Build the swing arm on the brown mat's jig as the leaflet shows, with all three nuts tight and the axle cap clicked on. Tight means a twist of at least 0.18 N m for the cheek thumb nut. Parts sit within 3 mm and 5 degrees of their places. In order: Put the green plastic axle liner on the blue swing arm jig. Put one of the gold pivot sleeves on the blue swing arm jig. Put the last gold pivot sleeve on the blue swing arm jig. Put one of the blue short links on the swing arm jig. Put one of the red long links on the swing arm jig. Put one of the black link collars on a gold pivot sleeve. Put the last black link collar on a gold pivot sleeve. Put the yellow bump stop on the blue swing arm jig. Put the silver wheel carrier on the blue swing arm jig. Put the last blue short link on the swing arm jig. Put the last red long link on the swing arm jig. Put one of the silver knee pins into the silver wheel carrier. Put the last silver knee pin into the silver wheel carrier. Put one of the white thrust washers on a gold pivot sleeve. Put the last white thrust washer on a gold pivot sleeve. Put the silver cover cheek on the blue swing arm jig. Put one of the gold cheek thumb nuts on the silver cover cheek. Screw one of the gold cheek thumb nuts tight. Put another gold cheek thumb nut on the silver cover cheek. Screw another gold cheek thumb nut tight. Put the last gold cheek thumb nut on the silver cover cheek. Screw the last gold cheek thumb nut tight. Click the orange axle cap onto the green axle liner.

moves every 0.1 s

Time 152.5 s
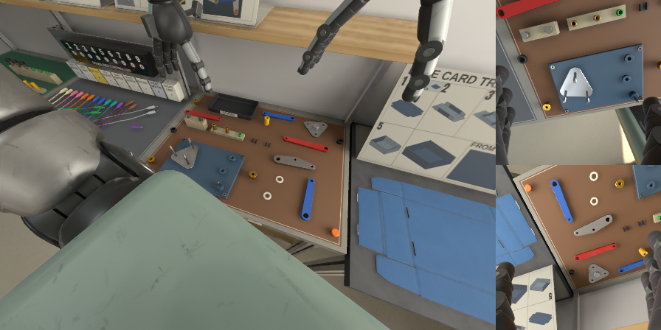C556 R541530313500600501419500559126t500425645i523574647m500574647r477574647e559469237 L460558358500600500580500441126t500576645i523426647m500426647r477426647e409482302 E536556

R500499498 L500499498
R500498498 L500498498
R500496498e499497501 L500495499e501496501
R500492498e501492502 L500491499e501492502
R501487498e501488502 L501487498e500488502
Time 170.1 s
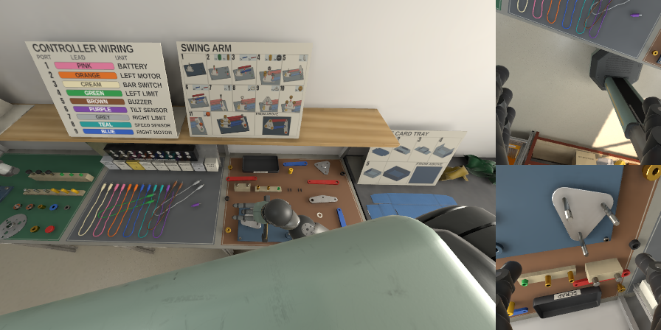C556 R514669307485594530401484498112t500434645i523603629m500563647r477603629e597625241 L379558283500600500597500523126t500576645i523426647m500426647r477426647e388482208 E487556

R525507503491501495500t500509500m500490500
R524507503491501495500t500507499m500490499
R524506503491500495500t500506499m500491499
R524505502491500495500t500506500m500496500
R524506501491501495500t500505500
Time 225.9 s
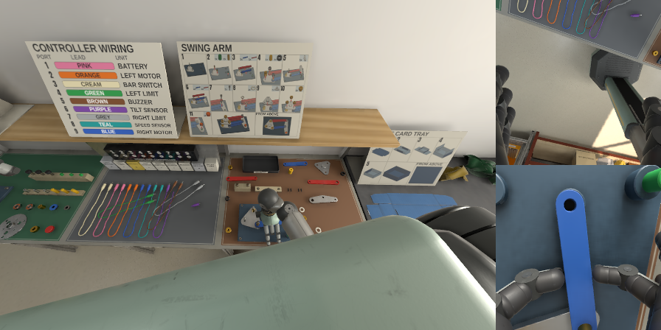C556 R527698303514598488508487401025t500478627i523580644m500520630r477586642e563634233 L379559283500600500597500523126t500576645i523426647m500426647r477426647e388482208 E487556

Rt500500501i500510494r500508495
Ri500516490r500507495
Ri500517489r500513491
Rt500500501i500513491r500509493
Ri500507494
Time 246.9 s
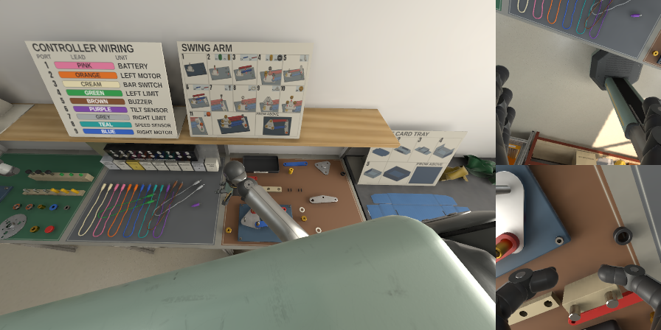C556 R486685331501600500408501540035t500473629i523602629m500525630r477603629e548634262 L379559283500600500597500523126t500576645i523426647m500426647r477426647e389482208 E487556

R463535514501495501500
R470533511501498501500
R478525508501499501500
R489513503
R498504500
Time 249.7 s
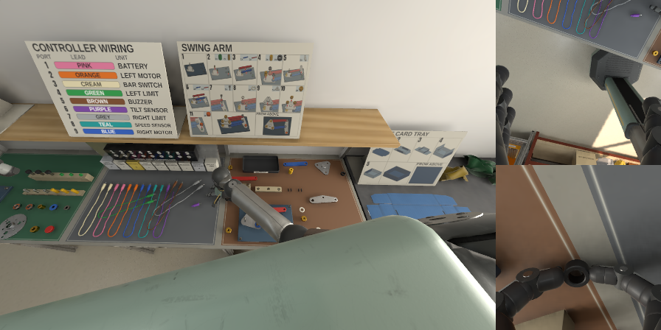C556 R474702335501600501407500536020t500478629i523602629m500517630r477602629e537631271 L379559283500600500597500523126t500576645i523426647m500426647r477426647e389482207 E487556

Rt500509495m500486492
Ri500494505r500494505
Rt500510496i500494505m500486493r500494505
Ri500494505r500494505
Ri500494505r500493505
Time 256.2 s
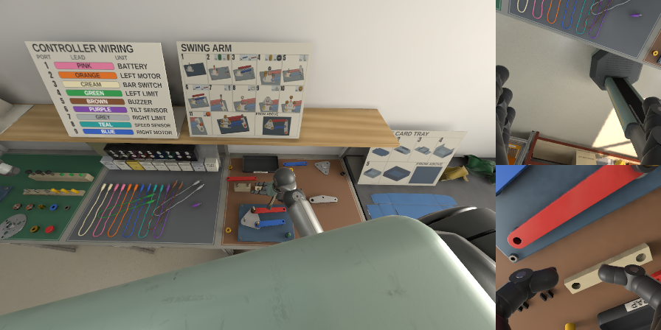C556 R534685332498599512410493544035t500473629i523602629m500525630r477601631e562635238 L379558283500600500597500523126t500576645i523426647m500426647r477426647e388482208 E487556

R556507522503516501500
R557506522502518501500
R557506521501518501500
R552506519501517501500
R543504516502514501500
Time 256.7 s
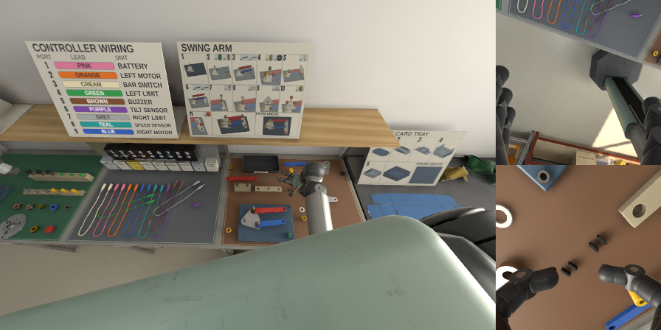C556 R564689343499599515429489569035t500473629i523603629m500525630r477601631e554636244 L379559283500600500597500523126t500576645i523426647m500426647r477426647e388482208 E487556

R529502510501509501500
R513500504501504500500
hold
hold
hold
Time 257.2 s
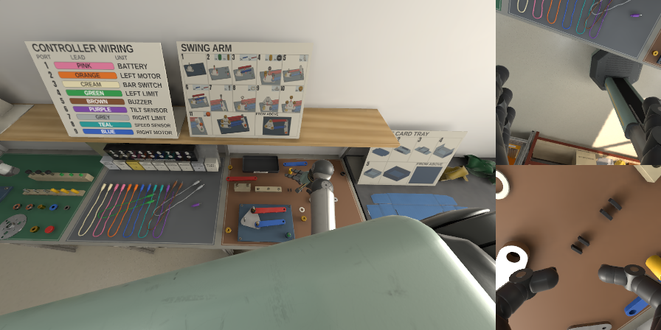C556 R571689346500599516435487575035t500473629i523603629m500525630r477601631e553636248 L379559283500600500597500523126t500576645i523426647m500426647r477426647e388482208 E487556

hold
hold
R501500501
hold
hold
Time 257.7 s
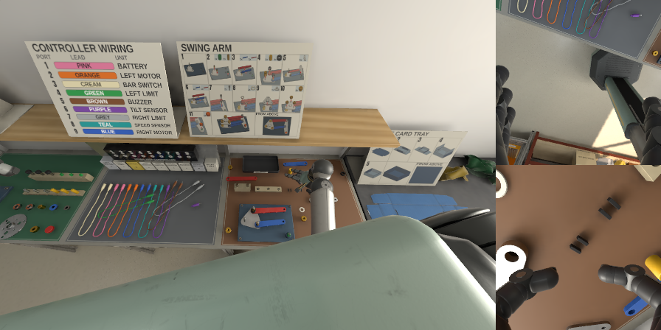C556 R571689347500599516435487575035t500473629i523603629m500525630r477601631e554636248 L379559283500600500597500523126t500576645i523426647m500426647r477426647e388482208 E487556

hold
L501500499
R500499499e500505501 L501504499e500505501
Re500511502 L502510499e500510501
Re501515502 L502513499e501514501
Re501516503 L501513499e501515501
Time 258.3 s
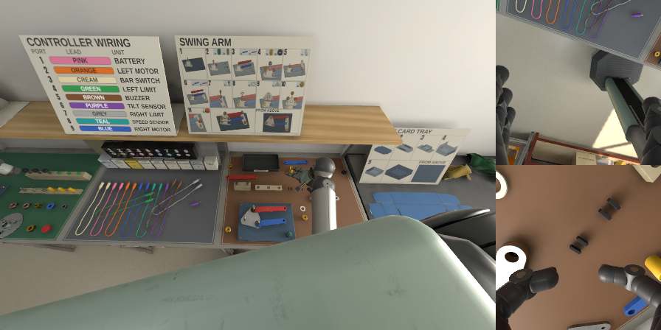C556 R571685347500599517435487575035t500473629i523603629m500525630r477601631e554635248 L379559283500600500597500523126t500576645i523426647m500426647r477426647e388481208 E487556

Re501515503 L501513498e500515501
R502500499e501512503 L501511498e500512501
Re501507502 L501506499e500507501
hold
hold
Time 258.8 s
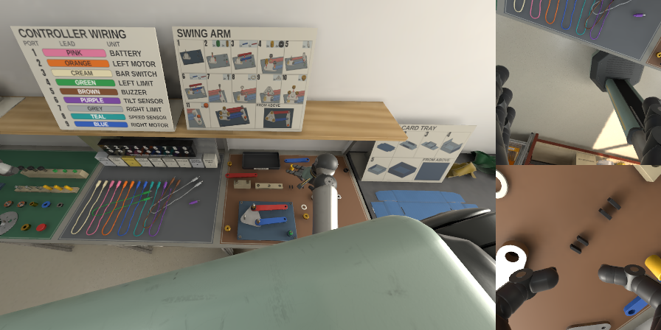C556 R571680347500599517435487575035t500473629i523603629m500525630r477601631e554636249 L379558283500600500597500523126t500576645i523426647m500426647r477426647e388482208 E487556

R518503508500506501500
R537506517500512502500
R549507523500516503500
R552508524501517502500
R554508525501518502500
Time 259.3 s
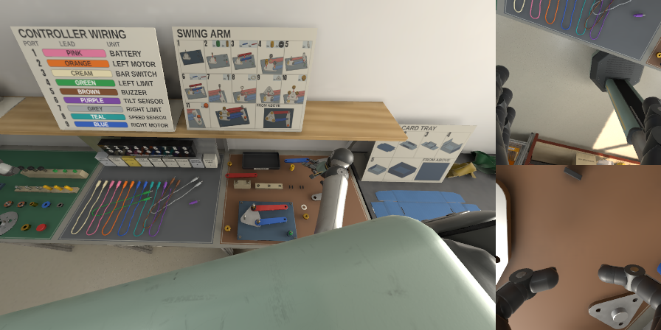C556 R593684357500599517456485588035t500473629i523603629m500525630r477601631e556635262 L379558283500600500597500523126t500576645i523426647m500426647r477426647e388482207 E487556

R554507525500518502500
R555506525499518502500
R555506524498517502500
R555505521494513501500
R554504517491507500500
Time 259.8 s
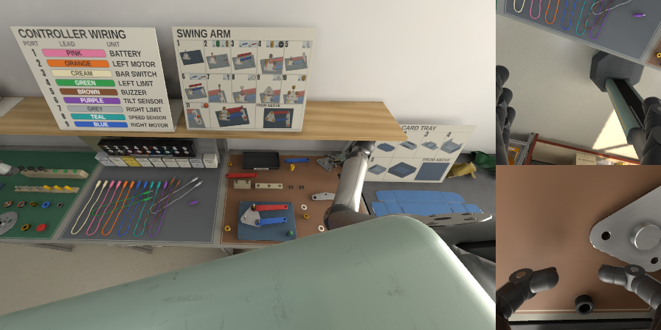C556 R622688370500600510483491598035t500473629i523603629m500525630r477601631e572627285 L379558283500600500597500523126t500576645i523426647m500426647r477426647e388482207 E487556

R548502512491503500500
R537502507493501500500
R520500502496500499500
R506499499
R499499498500500500500
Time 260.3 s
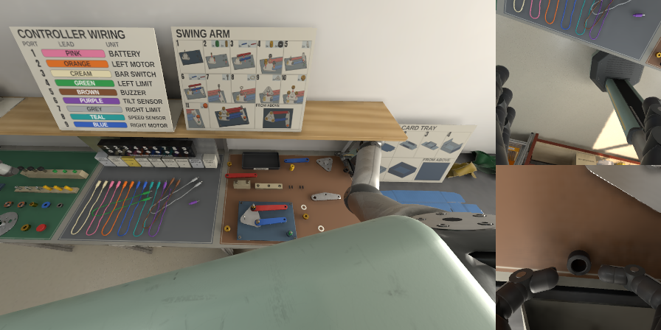C556 R635689373500600500485500599035t500473629i523603629m500525630r477601631e586616298 L379558283500600500597500523126t500576645i523426647m500426647r477426647e388482207 E487556

L499500498
hold
hold
hold
R499499499
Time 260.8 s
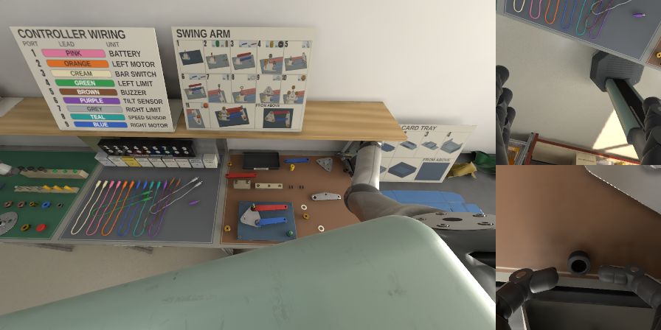C556 R635688373500600500485500599035t500473629i523603629m500525630r477601631e586616298 L379558283500600500597500523126t500576645i523426647m500426647r477426647e388482207 E487556

hold
hold
hold
R499503500
R499506501
R499507501
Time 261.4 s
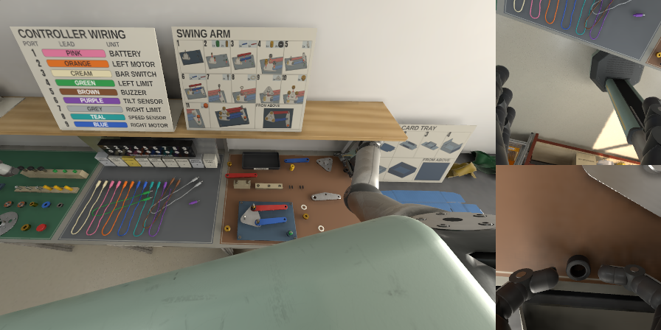C556 R635690373500600500485500599035t500473629i523603629m500525630r477601631e586615298 L379558283500600500597500523126t500576645i523426647m500426647r477426647e388482207 E487556

R499506500
R500503499
hold
hold
hold
Rt500503500m500497500r500502498
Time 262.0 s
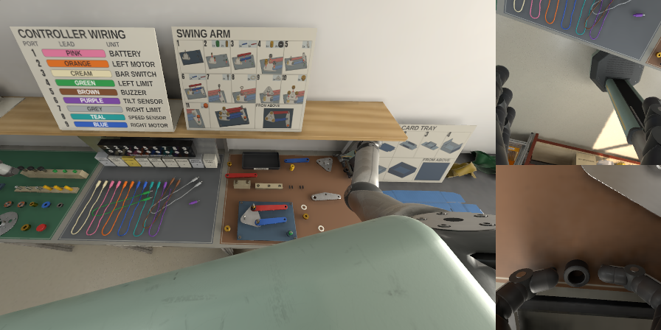C556 R635692374500600500485500599035t500473629i523603629m500525630r477601631e586615299 L379558283500600500597500523126t500576645i523426647m500426647r477426647e388482207 E487556

Rt500505500m500495500
hold
Rm500495500r500502498
Rt500503500m500495500
Rm500495500
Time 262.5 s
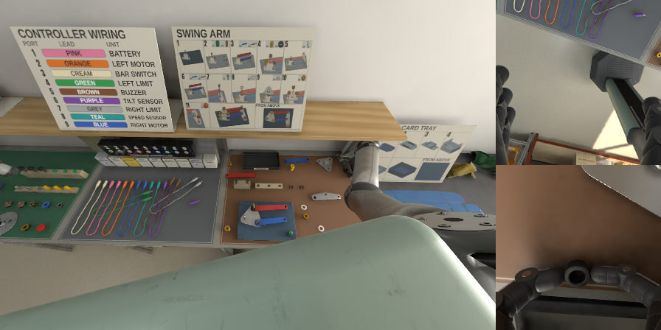C556 R635692373500600500485500599023t500478629i523603629m500518631r477600631e586615299 L379558283500600500597500523126t500576645i523426647m500426647r477426647e388482207 E487556

Rt500503500m500495500
Rt500500499m500498499
Rt500503498i500496503m500493496r500500499
Rt500507496i500494505m500488493r500497502
Rt500509496i500494505m500486493r500494504
Rt500510496i500494505m500486493r500494505
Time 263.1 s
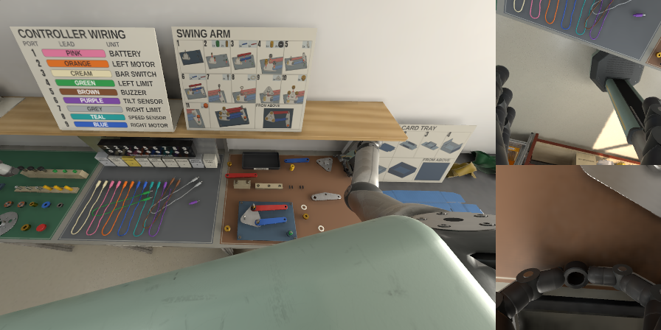C556 R635692374500600501485499599018t500479628i523598633m500515629r477596635e586615299 L379558283500600500597500523126t500576645i523426647m500426647r477426647e388482207 E487556

Ri500494505r500495504
Ri500493505r500495503
Rr500495503
Ri500493504
Ri500493504r500493504e497497507
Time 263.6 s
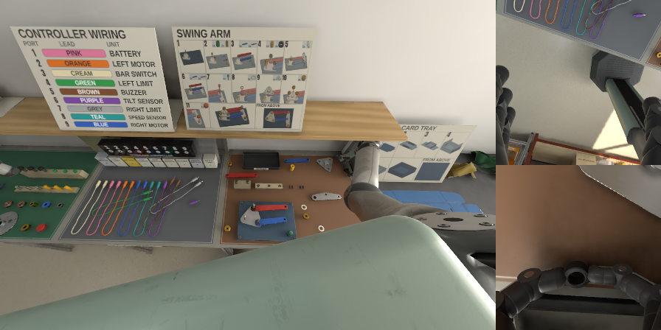C556 R635691374500600502485499599018t500480628i523593637m500516630r477593637e586615298 L379558283500600500597500523126t500576645i523426647m500426647r477426647e388482207 E487556

Re495495510
R499502498i500493504r500493504e496494511
Re497492511
Ri500493504r500493504e497492511
R499497497
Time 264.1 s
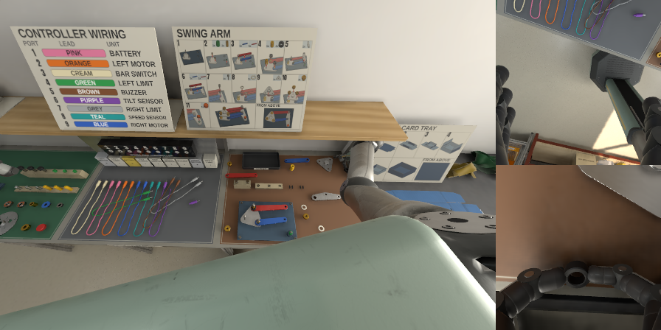C556 R635691374500600502485498599018t500480628i523590638m500516630r477590638e584613303 L379558283500600500597500523126t500576645i523426647m500426647r477426647e388482207 E487556

R499492496
R497490486501496498500i500493504r500493504
R494489474506491496500i500493503r500493504
R491490465508489496500i500494503r500494503
R488487459509486495500
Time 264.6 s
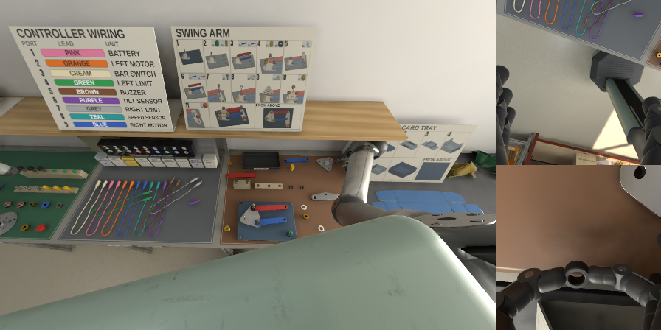C556 R633686365504600509475492596018t500480628i523580644m500516630r477580644e576624288 L379558282500600500597500523126t500576645i523426647m500426647r477426647e388482207 E487556

R485485454510483494500
R476481459507477498500
R463475472502470502500
R453473484499466505500
R449474488498464507500e483501494
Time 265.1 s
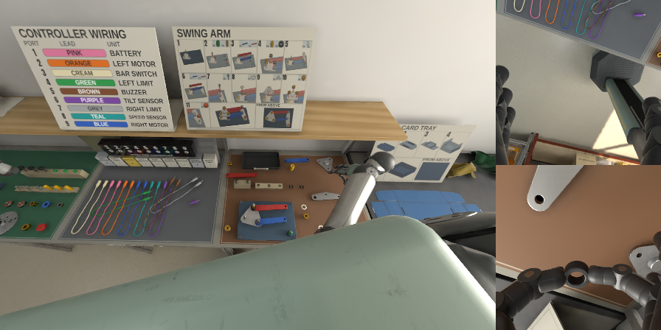C556 R616675348497598520434483573018t500480628i523578645m500516630r477578645e560634269 L379558283500600500597500523126t500576645i523426647m500426647r477426647e388482208 E487556

R446480486498466505500e481502489
R444489480498472501500
R443496474499476497500
R443499472500477496500e480502454
R442500472500478496500e486499453
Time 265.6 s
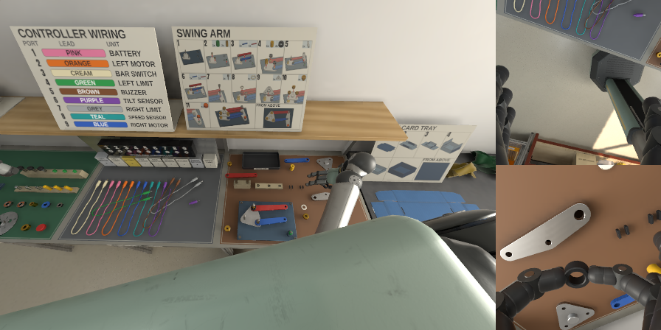C556 R586670336490599513406486530018t500480628i523578645m500516630r477578645e549635253 L379558283500600500597500523126t500576645i523426647m500426647r477426647e388482207 E487556

R443501473499479496500e491497453
R444501473499479497500e505495455
R444501473499478497500e515494458
R444501473499478497500e519494465
R444500473499478497500e521494474
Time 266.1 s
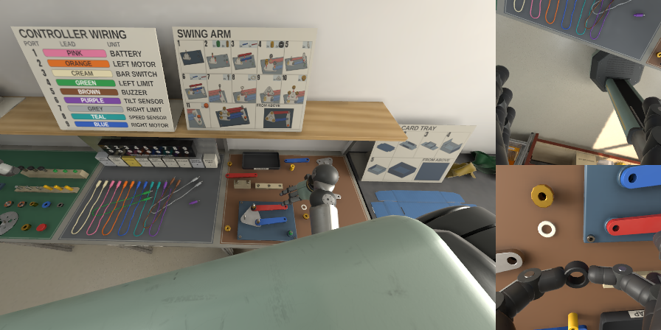C556 R555670322494599508401495491018t500480628i523578645m500516630r477578645e554633229 L379559283500600500597500523126t500576645i523426647m500426647r477426647e388482208 E487556

R443500473498478497500e524495483
R443501474498478498500e524497494
R444501474498478498500e520500503
R444501473498478498500e513503511
R450500476498481499500e505504514
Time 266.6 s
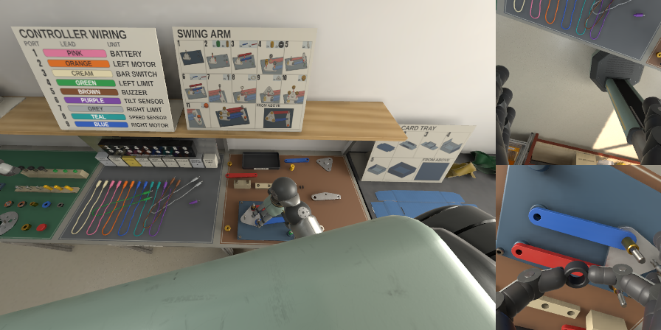C556 R524671307499600504413501451018t500480628i523578645m500516630r477578645e568632227 L379559283500600500597500523126t500576645i523426647m500426647r477426647e388482208 E487556

R459500480498484499500
R474500487498489499500
R490500495
hold
R502500500500500501500
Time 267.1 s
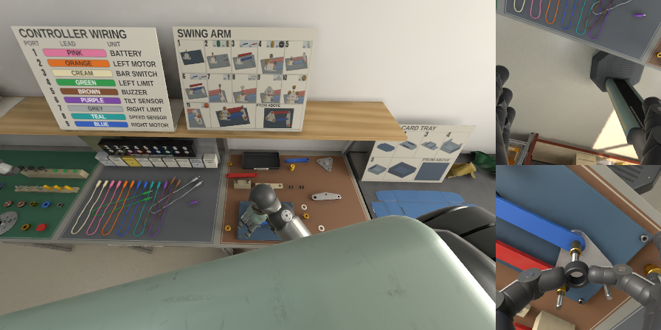C556 R511671301500600501422501438018t500480628i523578645m500516630r477578645e568633232 L379558283500600500597500523126t500576645i523426647m500426647r477426647e389482208 E487556

R502499500500500501500
R501499500
hold
hold
hold
R502500500
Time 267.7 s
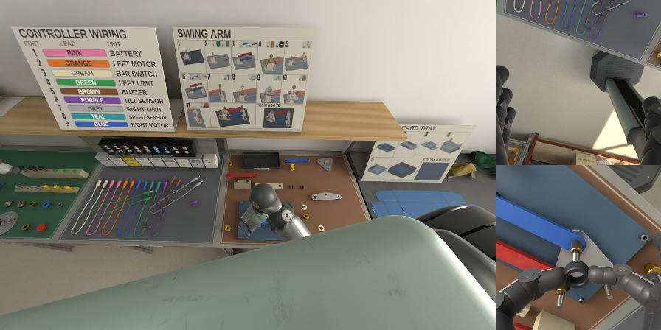C556 R511671301499600501422500438018t500480628i523578645m500516630r477578645e567633231 L379558283500600500597500523126t500576645i523426647m500426647r477426647e389482208 E487556

hold
hold
hold
R501502499
R501505499500500501500
R502507499
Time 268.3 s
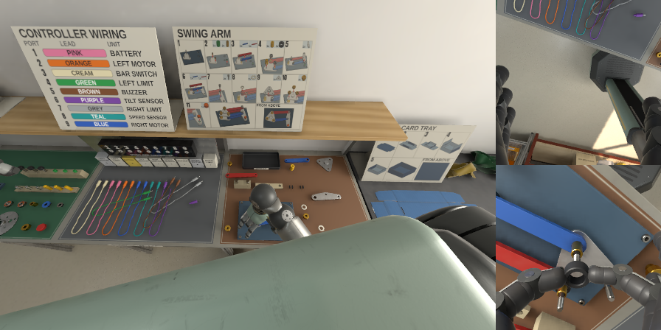C556 R512672301499600501422500438018t500480628i523578645m500516630r477578645e567633231 L379558283500600500597500523126t500576645i523426647m500426647r477426647e389482208 E487556

R502508499
R501512499
R501514499
R501513499
R501510500
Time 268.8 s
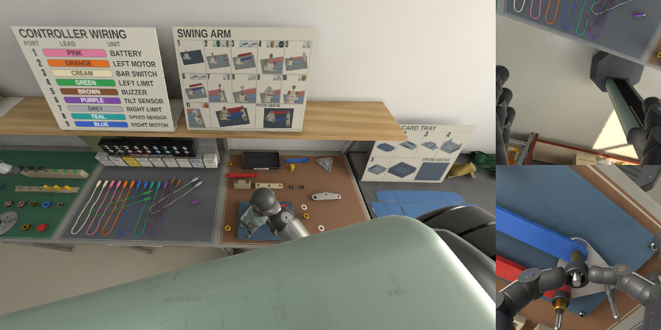C556 R512679301499600501422500438018t500480628i523578645m500516630r477578645e568633230 L379558283500600500597500523126t500576645i523426647m500426647r477426647e388482208 E487556

R501511500
R501512500
R502512499
R501510499
R501505499
